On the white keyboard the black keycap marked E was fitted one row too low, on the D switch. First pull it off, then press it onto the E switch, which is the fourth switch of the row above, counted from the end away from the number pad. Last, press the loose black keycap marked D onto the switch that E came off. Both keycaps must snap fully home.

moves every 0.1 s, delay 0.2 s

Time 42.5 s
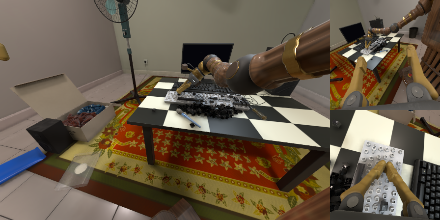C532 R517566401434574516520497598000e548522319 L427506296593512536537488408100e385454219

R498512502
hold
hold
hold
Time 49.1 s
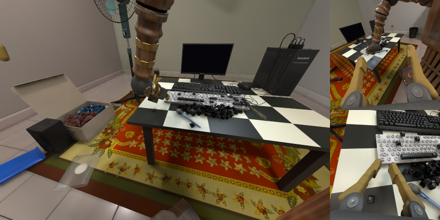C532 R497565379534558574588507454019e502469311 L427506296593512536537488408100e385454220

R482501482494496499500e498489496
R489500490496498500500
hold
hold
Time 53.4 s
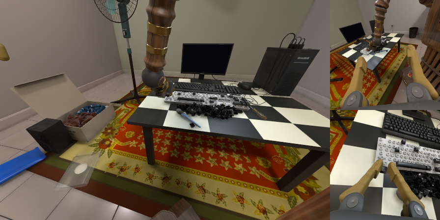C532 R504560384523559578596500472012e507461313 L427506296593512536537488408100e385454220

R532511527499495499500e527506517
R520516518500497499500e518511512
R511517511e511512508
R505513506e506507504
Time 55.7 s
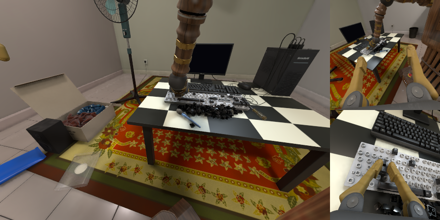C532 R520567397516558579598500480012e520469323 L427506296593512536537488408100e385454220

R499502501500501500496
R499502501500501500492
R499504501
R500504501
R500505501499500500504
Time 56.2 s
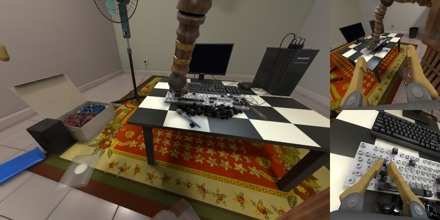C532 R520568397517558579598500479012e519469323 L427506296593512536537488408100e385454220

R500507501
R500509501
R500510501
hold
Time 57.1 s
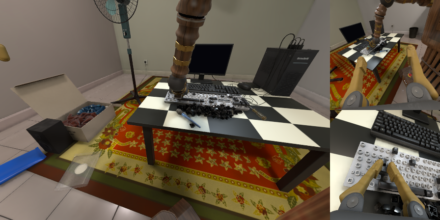C531 R520568398517558579598499479012e519470323 L427506296593512536537488408100e385454220

R499498501
R499497501
hold
R499499501
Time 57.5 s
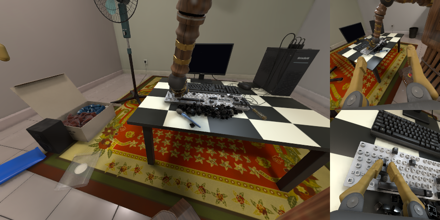C532 R520568397517559579598499479012e519470323 L427506296593512536537488408100e385454220

hold
hold
R499500501500500501510
R499500501500500501509
hold
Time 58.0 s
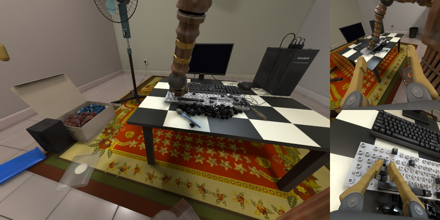C532 R520567397517559579598499479012e519469323 L427506296593512536537488408100e385454220

R500501501500500500500
hold
hold
R500498500500500499503
R500494498
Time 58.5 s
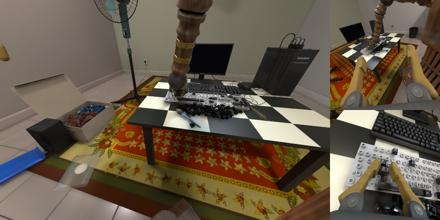C532 R520567397516559579598500479021e519469323 L427506296593512536537488408100e385454220

R498485495500500500507
R497474490
R495466481498499500507
R493461472497498500500
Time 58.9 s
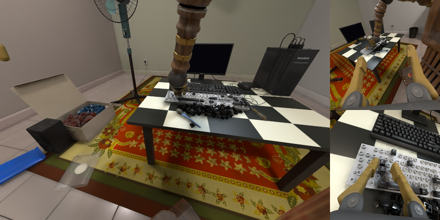C532 R520564396517559579598500479031e519466322 L427506296593512536537488408100e385454220

R492461467496497501506
R493464466495497501500
R494471470
R495479478497498500500
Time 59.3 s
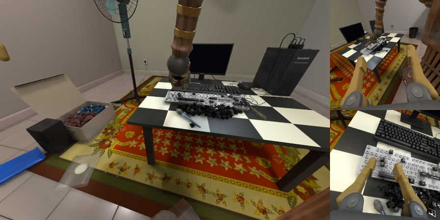C532 R517551387514561578598500482044e519452318 L427506296593512536537488408100e385454220

R496488487498499500500
R498494494
hold
R500500500499500500500
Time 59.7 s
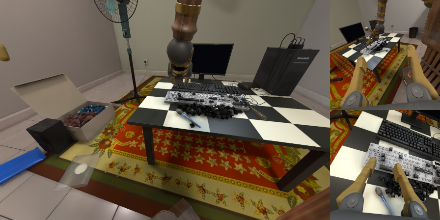C532 R516544379512564576599500484044e519441313 L427506296593512536537488408100e385454220

hold
hold
hold
hold
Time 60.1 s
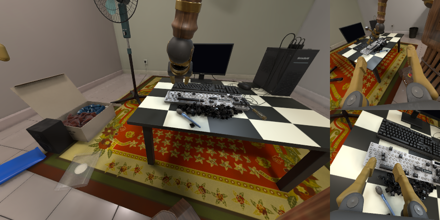C532 R516544379512564576599500484044e519440313 L427506296593512536537488408100e385454220

hold
hold
hold
hold
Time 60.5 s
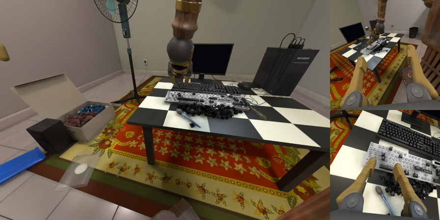C532 R516544379512564576599500484044e519440313 L427506296593512536537488408100e385454220

hold
hold
hold
hold
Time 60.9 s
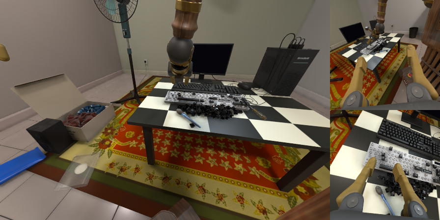C532 R516544379512564576599500484044e519440313 L427506296593512536537488408100e385454220

done
